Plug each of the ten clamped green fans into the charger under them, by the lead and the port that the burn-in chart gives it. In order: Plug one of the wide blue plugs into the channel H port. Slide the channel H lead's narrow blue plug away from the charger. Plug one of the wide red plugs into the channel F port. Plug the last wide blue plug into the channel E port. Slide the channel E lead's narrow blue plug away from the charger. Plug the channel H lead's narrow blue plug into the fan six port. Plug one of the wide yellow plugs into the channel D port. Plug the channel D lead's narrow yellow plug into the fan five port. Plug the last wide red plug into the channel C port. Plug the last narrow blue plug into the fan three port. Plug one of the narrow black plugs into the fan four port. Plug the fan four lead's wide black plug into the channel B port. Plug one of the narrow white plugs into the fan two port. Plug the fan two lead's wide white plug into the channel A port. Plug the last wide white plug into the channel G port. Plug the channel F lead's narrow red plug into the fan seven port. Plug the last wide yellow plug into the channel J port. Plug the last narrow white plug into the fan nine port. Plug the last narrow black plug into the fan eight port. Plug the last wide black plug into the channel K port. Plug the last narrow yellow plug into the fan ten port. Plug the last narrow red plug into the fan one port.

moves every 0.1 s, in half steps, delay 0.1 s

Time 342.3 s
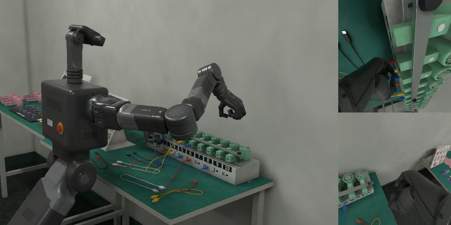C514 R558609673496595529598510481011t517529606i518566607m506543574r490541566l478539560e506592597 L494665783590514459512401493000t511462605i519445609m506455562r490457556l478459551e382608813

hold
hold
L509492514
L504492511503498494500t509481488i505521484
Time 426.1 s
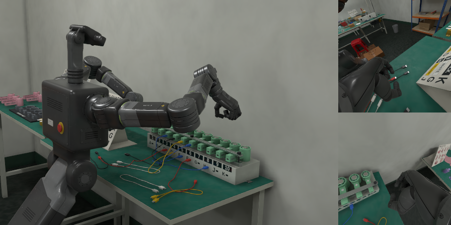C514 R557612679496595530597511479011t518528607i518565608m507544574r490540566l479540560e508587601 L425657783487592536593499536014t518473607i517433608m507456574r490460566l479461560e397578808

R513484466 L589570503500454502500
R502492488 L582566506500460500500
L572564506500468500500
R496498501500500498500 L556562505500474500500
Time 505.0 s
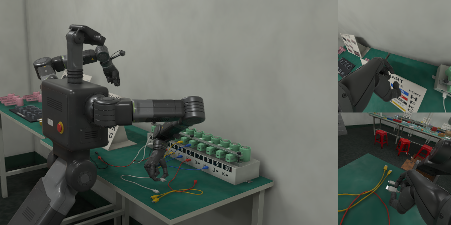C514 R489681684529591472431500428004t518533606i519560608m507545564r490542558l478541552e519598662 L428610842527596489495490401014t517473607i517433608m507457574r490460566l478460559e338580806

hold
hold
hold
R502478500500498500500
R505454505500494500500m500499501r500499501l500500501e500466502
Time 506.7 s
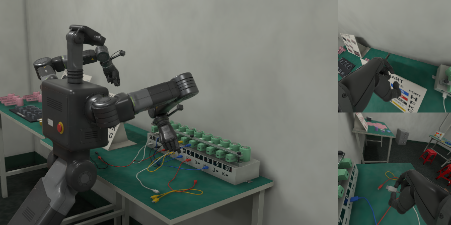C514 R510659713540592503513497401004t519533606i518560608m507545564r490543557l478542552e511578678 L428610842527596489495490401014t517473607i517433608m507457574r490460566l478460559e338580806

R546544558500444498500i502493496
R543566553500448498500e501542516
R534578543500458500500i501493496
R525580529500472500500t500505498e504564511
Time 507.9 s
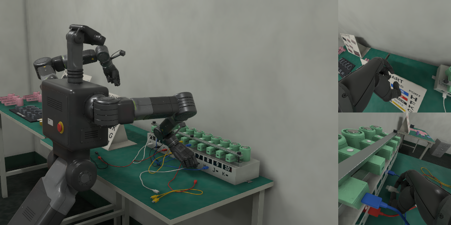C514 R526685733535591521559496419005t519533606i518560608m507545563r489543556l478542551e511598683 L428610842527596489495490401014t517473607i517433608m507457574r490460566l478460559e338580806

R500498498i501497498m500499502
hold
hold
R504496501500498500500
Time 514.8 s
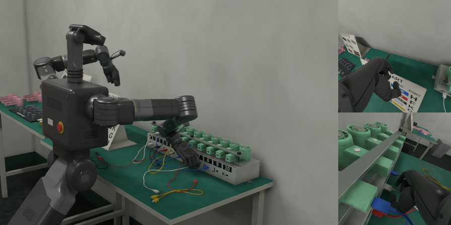C514 R527684734527594520561500421014t517526606i517567608m506544570r490541562l478540556e513601680 L428610842527596489495490401014t517473607i517433608m507457574r490460566l478460559e338580806

Rr500500502
R498496498t500502500i500498500m500500501r500499503l501499503
R495482493t501503499i501497499r500499502
R488464489t500502500i500499500
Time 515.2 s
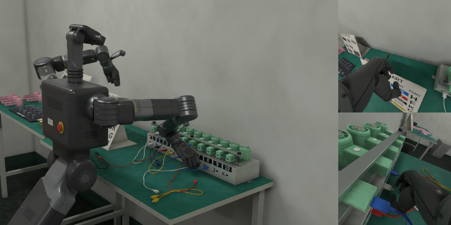C514 R527684734527594520561500421012t517527606i517566608m507544574r490541565l478539559e513601680 L428610842527596489495490401014t517473607i517433608m507457574r490460566l478460559e338580806

R485438485t501504499i501496499m500500499r500500499l501500500
R483420484t500500501i500501500m499500500r501500500
R484410487t500499500i500501500r500500501
R488410489m500500501r500500501
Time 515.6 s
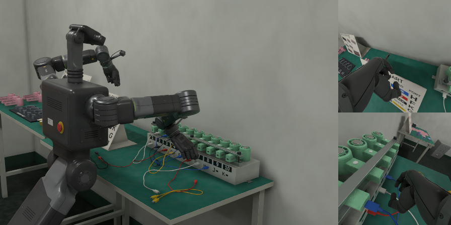C514 R524672732527594520561500421009t518530606i518564607m506544574r490540566l479539559e514594677 L428610842527596489495490401014t517473607i517433608m507457574r490460566l478460559e338580806

R491422492t500499500
R495444493500500500500
R497470493
R499486496
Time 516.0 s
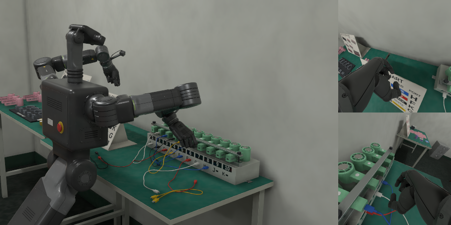C514 R522658731527594521561500421011t517529606i518566607m506544574r490540566l479539559e515585673 L428610842527596489495490401014t517473607i517433608m507457574r490460566l478460559e338580806

hold
hold
hold
B498497500
B492486500
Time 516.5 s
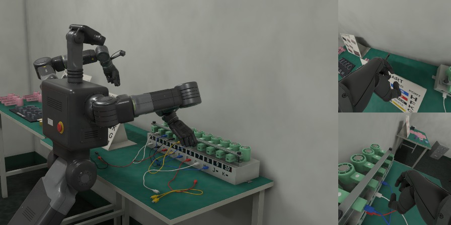C514 R522658731527594520561500421011t517529606i518566607m506544574r490540566l479539559e515585673 L428610842527596489495490401014t517473607i517433608m507457574r490460566l478460559e338580806

B484472500
B477460500
B473454499
B472452499
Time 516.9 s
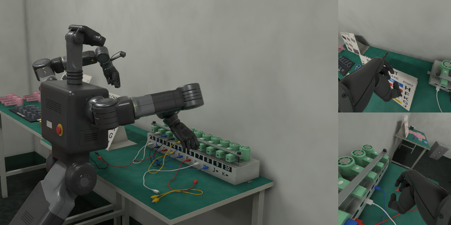C514 R524658717527594520561500421011t517529606i518566607m506544574r490540566l479539559e517585661 L430610828527596489495490401014t517473607i517433608m507457574r490460566l478460559e340579795

B475457499
B482468500
B490483500
hold
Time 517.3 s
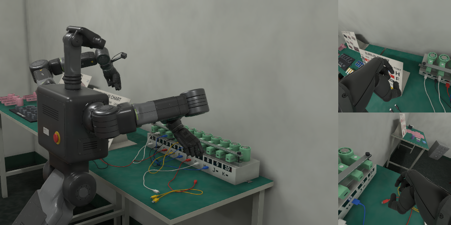C514 R527658697527594521561500421011t517529606i518566607m506544574r490540566l479539559e519585642 L433609808527596489494491401014t517473607i517433608m507457574r490460566l478460559e343580775

hold
hold
R501500496
hold
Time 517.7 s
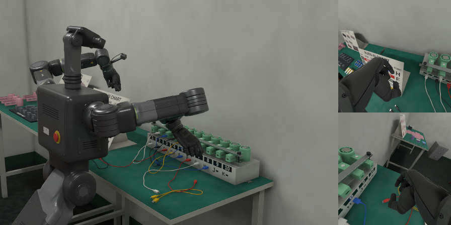C514 R526658699527594520561499421011t517529606i518566607m506544574r490540566l479539559e519585641 L433610811527596488495489401014t517473607i517433608m507457574r490460566l478460559e343580774

hold
hold
hold
hold
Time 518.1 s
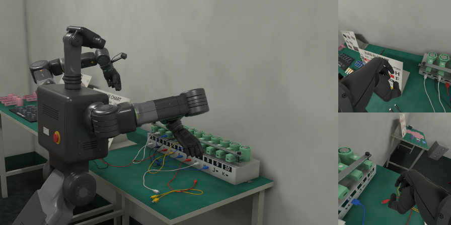C514 R527658698527594520561500420011t517529606i518566607m506544574r490540566l479539559e519585640 L433610809527596489494490401014t517473607i517433608m507457574r490460566l478460559e343580774

hold
R501500496500498500500
R501508494502488498500
R501516494502476498500
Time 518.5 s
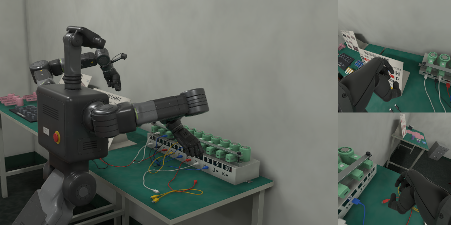C514 R526658698527594521561500421011t517529606i518566607m506544574r490540566l479539559e519585640 L433610810527596489494490401014t517473607i517433608m507457574r490460566l478460559e343580774

R502530492503458496500
R502540492505446497500
R502548490505440497500
R502550490507438497500
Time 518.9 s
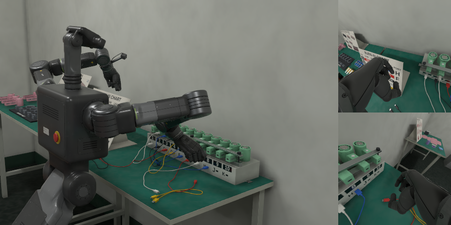C514 R527665698521593530581500442011t517529606i518566607m506544574r490540566l479539559e521586635 L433610810527596489494490401014t517473607i517433608m507457574r490460566l478460559e343580774

R502558490507438497500
R502562492506444499500
R501556494504462499500
R499540496
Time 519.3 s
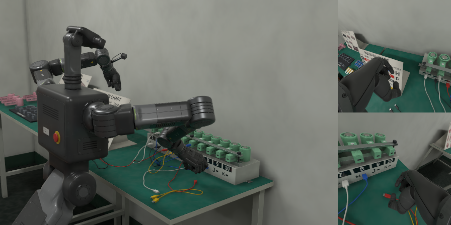C514 R527676697509592539597500477011t517529606i518566607m506544574r490540566l479539559e524590625 L433610809527596489494490401014t517473607i517433608m507457574r490460566l478460559e343580774

R498522498502496500500
hold
R500500498500500500500
R501498496
hold
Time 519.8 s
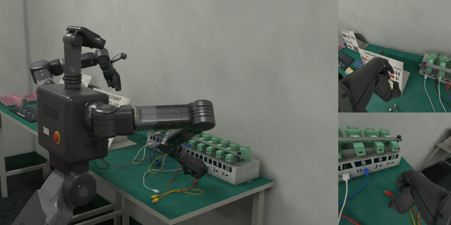C514 R526680697507591540598500481011t517529606i518566607m506544574r490540566l479539559e524593623 L433610810527596489494490401014t517473607i517433608m507457574r490460566l478460559e343580774

hold
hold
R502508500
R502522502500502500500
R503536505
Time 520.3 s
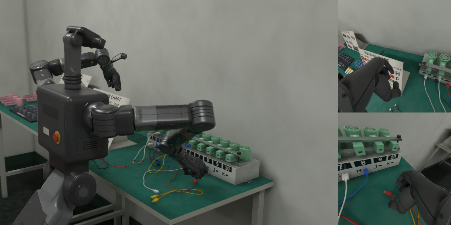C514 R527682697508591540598500481011t517529606i518566607m506544574r490540566l479539559e524593624 L433610810527596489494490401014t517473607i517433608m507457574r490460566l478460559e343580774

R503540507500504500500e495528526
R503536505e496522520
R500528502e497518514
R500518498e499512506
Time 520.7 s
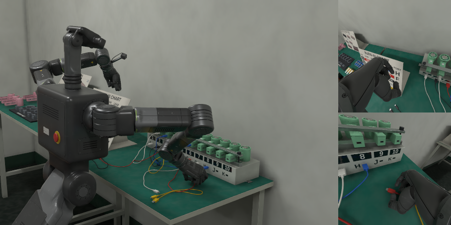C514 R527689698508592539598500479011t517529606i518566607m506544574r490540566l479539559e524598628 L433610810527596489494490401014t517473607i517433608m507457574r490460566l478460559e343580774

R501512496
hold
hold
hold
R500500498t500503500i500498500
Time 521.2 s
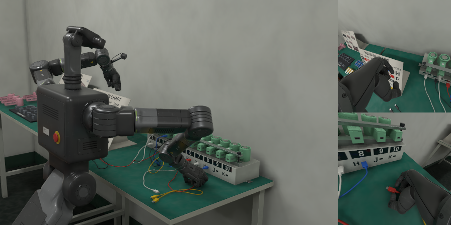C514 R527691698508591540598500479011t518529606i518566607m506544574r490540566l479539559e523600628 L433610810527596489494490401014t517473607i517433608m507457574r490460566l478460559e343580774

Rt500505500i500495500
hold
Ri500495500
Ri500495500
hold
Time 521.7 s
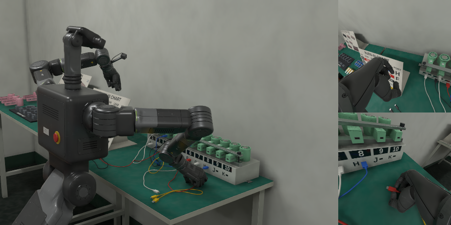C514 R527691698508591539598500479004t518533606i518561608m506544574r490540566l479539559e523600628 L433610810527596489494490401014t517473607i517433608m507457574r490460566l478460559e343580774

Rt499502500i500495500
Rt499500499i500499499r500500499
Rt500502498i501497498m500500498r500500497l500501498
Rt501505497i501495497m500500497l500500497
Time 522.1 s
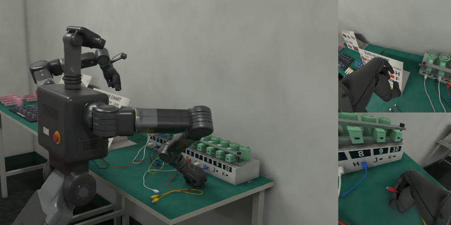C514 R527691698508591539598500479003t518533606i518558608m506544574r490540566l479539559e523600628 L433610810527596489494490401014t517473607i517433608m507457574r490460566l478460559e343580774

Rt501503499i501497499m500500497r500500497
Rt500502500m500500497r500500497l500500498
Rm500500497r500500497l501501498
Ri500497499m500500497r500500497l501501498
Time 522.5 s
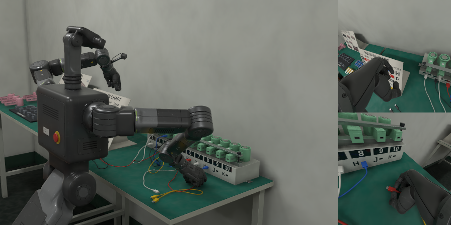C514 R527691698508592539598500479002t518534606i519558607m506544570r490540562l479539556e523600628 L433610810527596489494490401014t517473607i517433608m507457574r490460566l478460559e343580774

Rm500500497r500501498l500501498
hold
R498498498
R498494498
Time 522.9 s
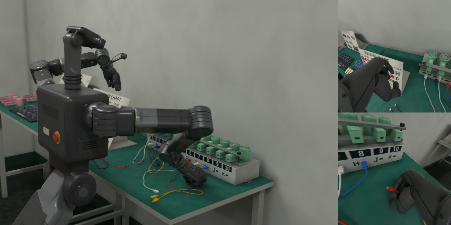C514 R527691698508592539598500479002t518534606i518558607m506544567r490541560l479540554e523600628 L433610810527596489494490401014t517473607i517433608m507457574r490460566l478460559e343580774

R500486498
R502478498
R500468498
R498460498
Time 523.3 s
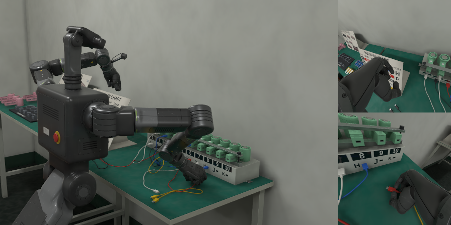C514 R527689698508591539598500479002t518534606i518558608m506544567r490541560l479540554e523599628 L433610810527596489494490401014t517473607i517433608m507457574r490460566l478460559e343580774

R500456498
R500460498
R500470498
hold
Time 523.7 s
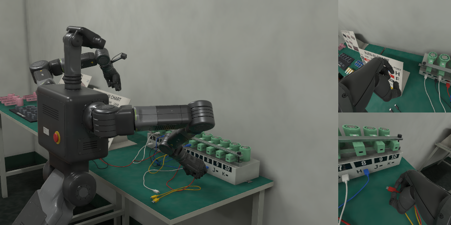C514 R527681698508591540598500479002t518534606i518558608m507544567r490541560l479540554e524594626 L433610810527596489494490401014t517473607i517433608m507457574r490460566l478460559e343580774

hold
hold
R498476502502502500500
R496450507502506498500
R496418522502514498500e492452519
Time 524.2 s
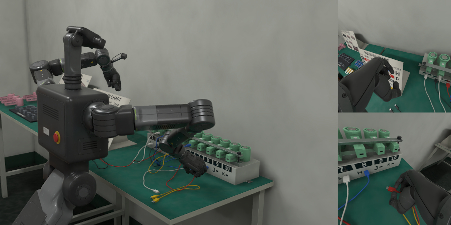C514 R527679698508591540598500479002t518534606i518558608m506544567r490541560l479540554e524593625 L433610810527596489494490401014t517473607i517433608m507457574r490460566l478460559e343580774

R495404536500524498500
R492410564502540498500m500500499r500501499
R487436585502552498500
R485464599503560496500t501503499i501496498m500501498r500501498l500501499
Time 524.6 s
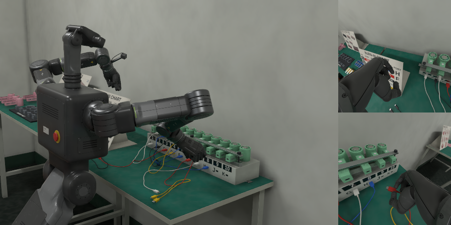C514 R527662705516591539593499464002t518534606i518558608m507544567r490541559l479540554e522584632 L433610809527596489494490401014t517473607i517433608m507457574r490460566l478460559e342579774

R484486601503562496500m500501498l500501498
R487510595503560496500t501504498i501495497m500501498r499501498
R492524582503550496500t501505498m500500498
R505530558503532496500t500506497i501494497l500500499e445556575
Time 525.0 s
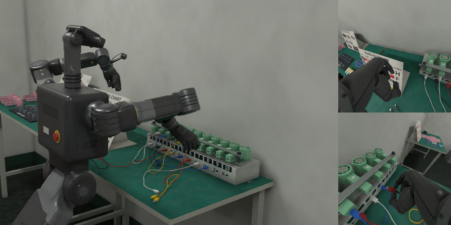C514 R524659725532590531571499430002t519534606i519558608m507545564r490542557l478541552e510589658 L433610810527596489494490401014t517473607i517433608m507457574r490460566l478460559e343579774

R518526534m500500499r500501499e470552539
R524518515t500507497i501493497e489538514
R517508507e495524505
R507504504t500504499i500495498
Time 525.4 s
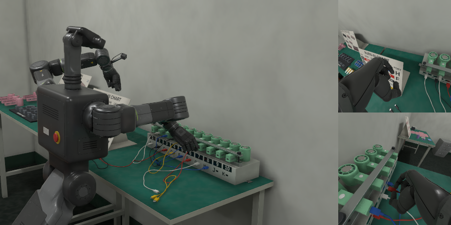C514 R527664734537589526560498420002t518534606i519558608m507545563r490543556l478541551e503599668 L433610810527596489494490401014t517473607i517433608m507457574r490460566l478460559e343579774

Rt500503499i500497498
Rm500500501r500499501l501500501
Rm500500502
Rr500499502l501499502
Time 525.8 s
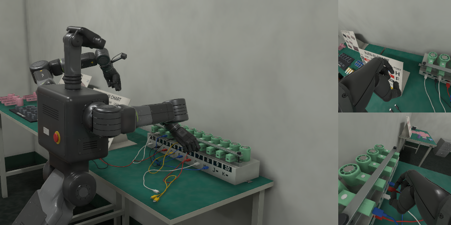C514 R527665735537589527561499421002t518534606i518558608m507545563r490543556l478541551e503600668 L433610810527596489494490401014t517473607i517433608m507457574r490460566l478460559e343580774

R501498496500502500500
hold
hold
R502498498498498502500
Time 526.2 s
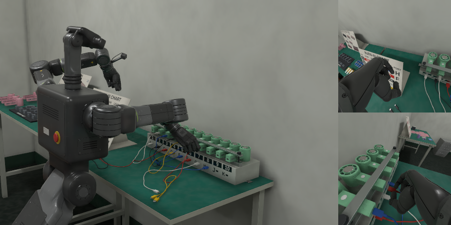C514 R528665734537589526560499420002t518534606i518558608m507545565r490542558l479540553e502600668 L433610810527596489494490401014t517473607i517433608m507457574r490460566l478460559e343580774

R506496499495498503500e495508505
R508496500495498503500e498516502
R506498501e495518503
R506498501e498516502
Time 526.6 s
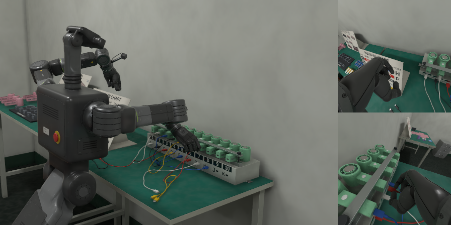C514 R528665735535590525561498421002t518534606i518558608m507545565r490542558l479540553e502602669 L433610810527596489494490401014t517473607i517433608m507457574r490460566l478460559e343579774

R504496501e495510505
Re497508504
hold
Rt501503499i501496498m500499501
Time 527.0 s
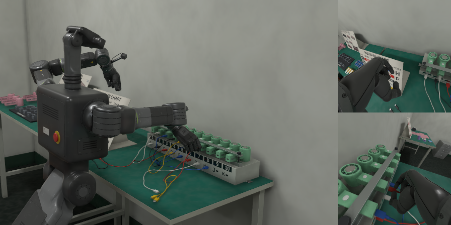C514 R529665735535590524561497421002t518534606i518558608m507545565r490542558l479540553e502604669 L433610810527596489494490401014t517473607i517433608m507457574r490460566l478460559e343579774

R502498498
hold
Rt501506498i501493497
Rt502510496i502490495m500501499e498508502
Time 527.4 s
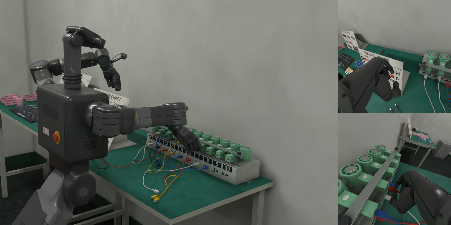C514 R529665735535590524561497421002t518534606i519558608m507544566r490542558l479540553e502604668 L433610810527596489494490401014t517473607i517433608m507457574r490460566l478460559e343579774

Rt502513494i502487493r500500499l500501499
R502498498t502514492i503486491m500501498r500501498e498516502
R504498501500502500500t502515492i501485490l500501498
R506500503m500500498
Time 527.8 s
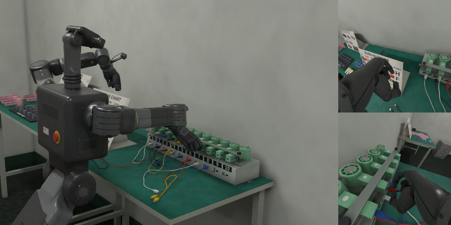C514 R529665735535590524561497421001t518535606i523557608m507545565r490542558l478541552e502605668 L433610810527596489494490401014t517473607i517433608m507457574r490460566l478460559e343579774

R506498503500504500500r500500499
R508498502
R508498502500504500500
hold
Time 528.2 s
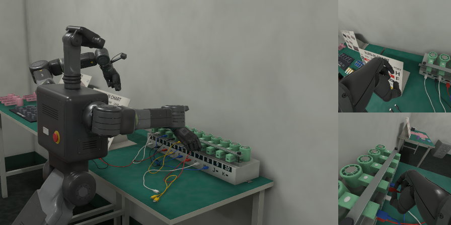C514 R530665736536590523560497420001t516535606i518558608m507545563r490543556l478542551e501606669 L433610810527596489494490401014t517473607i517433608m507457574r490460566l478460559e343579774

hold
hold
hold
hold
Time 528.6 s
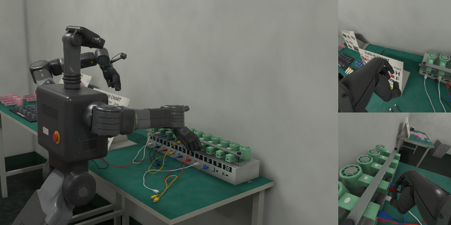C514 R530665736536590523559497419001t516535606i518558608m507545563r490543556l478542551e500607670 L433610809527596489494490401014t517473607i517433608m507457574r490460566l478460559e343579774

R504498501t506520488i505481486
R504498503t506521487i505480485
Rt506522487i505479485
hold
R507498504500502498500
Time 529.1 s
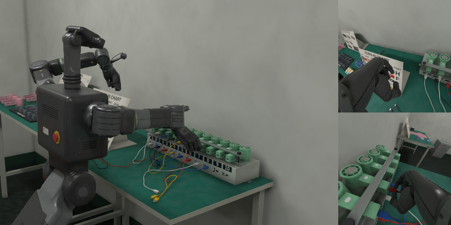C514 R530665736536590523559497419001t516535606i518558608m507545563r490543556l478542551e500607670 L433610809527596489494490401014t517473607i517433608m507457574r490460566l478460559e343579774

R509498504500504498500
R511498506500506500500
R513498507502506500500
R515498509502506500500
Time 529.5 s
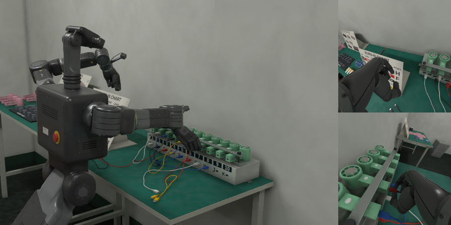C514 R530665736537590522557497418001t516535606i518558608m507545563r490543556l478542551e499607671 L433610809527596489494490401014t517473607i517433608m507457574r490460566l478460559e343579774

R517498509
R515496507500506500500
R513496505500506498500
R511498506500512498500
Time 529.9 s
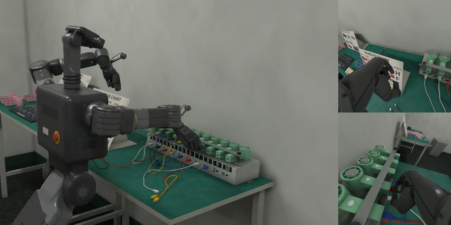C514 R531665737537590521554497416001t516535606i518558609m507545563r490543556l478542551e497607673 L433610809527596489494490401014t517473607i517433608m507457574r490460566l478460559e343579774

R511500506500512500500
R510500502500500500500
R511500498500482500500
R511498498502480500500
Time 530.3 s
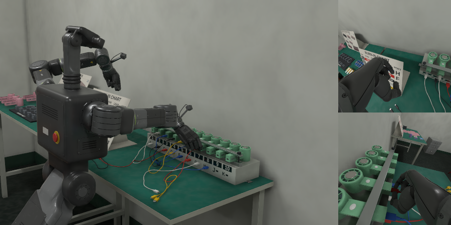C514 R532665738538590519550497413001t516535606i518558609m507545563r490543556l478542551e494608675 L433610809527596489494490401014t517473607i517433608m507457574r490460566l478460559e343579774

R511498498
hold
Rt507522487i505479484
hold
